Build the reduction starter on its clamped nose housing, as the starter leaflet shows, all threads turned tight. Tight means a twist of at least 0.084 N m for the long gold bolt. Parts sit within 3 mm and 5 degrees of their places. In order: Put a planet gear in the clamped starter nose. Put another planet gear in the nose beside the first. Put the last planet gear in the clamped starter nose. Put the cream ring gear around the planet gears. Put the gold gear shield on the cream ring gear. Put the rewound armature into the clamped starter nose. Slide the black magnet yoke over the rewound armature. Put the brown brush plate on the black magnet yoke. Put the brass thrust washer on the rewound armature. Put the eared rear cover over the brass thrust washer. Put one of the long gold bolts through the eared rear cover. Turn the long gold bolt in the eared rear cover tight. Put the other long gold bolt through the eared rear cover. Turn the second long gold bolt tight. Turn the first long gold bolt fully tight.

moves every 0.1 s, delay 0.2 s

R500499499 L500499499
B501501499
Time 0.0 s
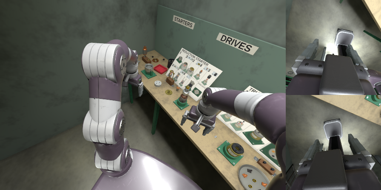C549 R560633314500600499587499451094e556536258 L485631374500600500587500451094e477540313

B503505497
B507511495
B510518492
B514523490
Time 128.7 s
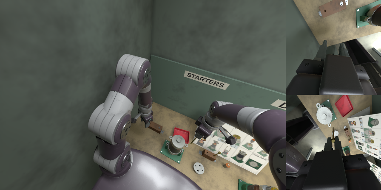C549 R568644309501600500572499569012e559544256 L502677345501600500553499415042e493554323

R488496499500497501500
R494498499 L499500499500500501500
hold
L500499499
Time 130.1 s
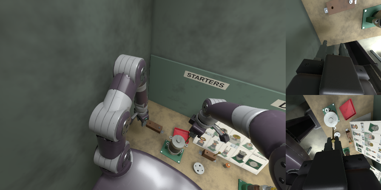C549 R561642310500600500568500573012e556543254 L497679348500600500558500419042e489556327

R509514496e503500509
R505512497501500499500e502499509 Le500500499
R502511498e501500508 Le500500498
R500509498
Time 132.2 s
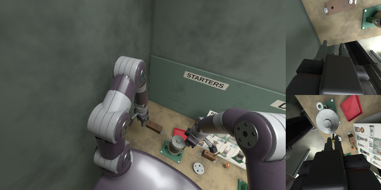C549 R564673308500600500568499573012e560554273 L497680348500600500558500419042e489557326

R500509498
R500507499
R500506499
R500504499
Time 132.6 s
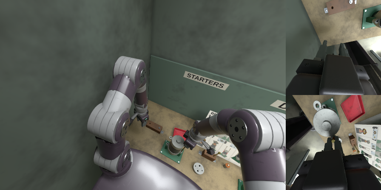C549 R564679308500600501568499573012e560558277 L497680347500600500558500419042e489557326

hold
hold
R499501498500523500500
R499501498500546501500
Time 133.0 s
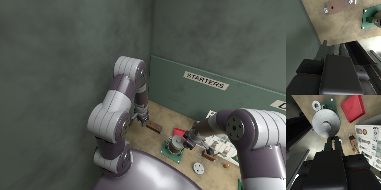C548 R564680308500600501568499573012e561559279 L497680348500600500558500419042e489557327

R499501498500557501500
R499501499500558501500
R499501499500559501500
R499501499501559501500
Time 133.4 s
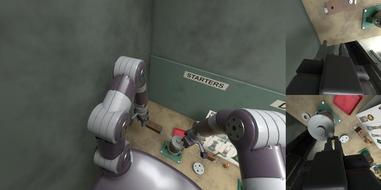C549 R564680308501600501595499530012e560559278 L497680348500600500558500419042e489557326

R500501499501559501500
R500501499501558501500
R500501499501558502500
R500501499501559502500
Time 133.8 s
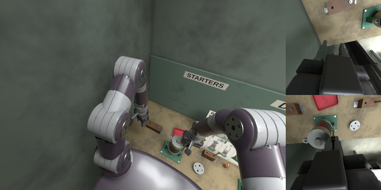C548 R564680308501600501586499450012e560559279 L497680348500600500558500419042e489557326

R500501499500559501500
R500501499500559501500
R500501499501558501500
R500501498501559501500
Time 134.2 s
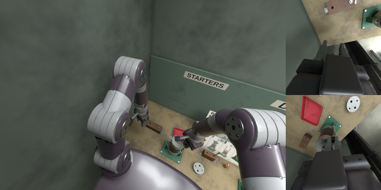C548 R564680308501600500521500402012e560559279 L497680348500600500558500419042e489557326

R501501498500559501500
R501501498500559501500
R501501498500558501500
R501501498501555501500
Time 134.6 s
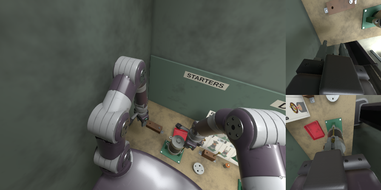C549 R564680308500600500442501418012e560559279 L497680348500600500558500419042e489557326

R500499498501536501500
R500497498500515500500
R500496498
hold
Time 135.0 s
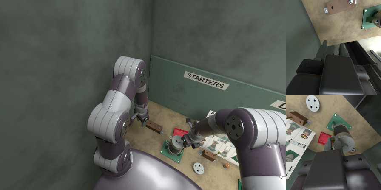C549 R564680309500600501403500476012e560559279 L497680348500600500558500419042e489557326

hold
R500497498500500500510
R500497498500496500500
R500498498500477499500
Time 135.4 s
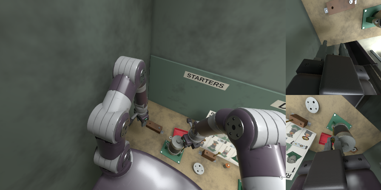C549 R564680308500600501402500478012e560559278 L497680347500600500558500419042e489557326

R500500498500455499500
R500500499499444499500
R500499500499442499500
R500499499500442499500
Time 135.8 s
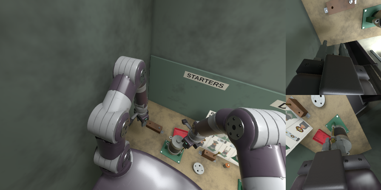C548 R564680308500600501420501440022e560559279 L497680348500600500558500419042e489557326

R500499498500441500500
R500499498500441500500
R500500499500441499500
R500500499500442499500
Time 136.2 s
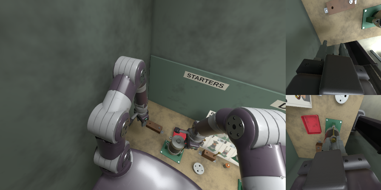C549 R564680308500600501491501400022e560559279 L497680348500600500558500419042e489557326

R500500499500442499500
R500499499500442499500
R499499499500441499500
R499499498499441499500
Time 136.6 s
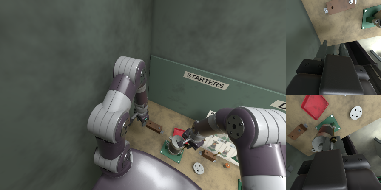C549 R564680308500600501568501426022e560559279 L497680348500600500558500419042e489557326

R500499498499442499500
R500499499500442499500
R500500499500442499500
R500500499500441499500
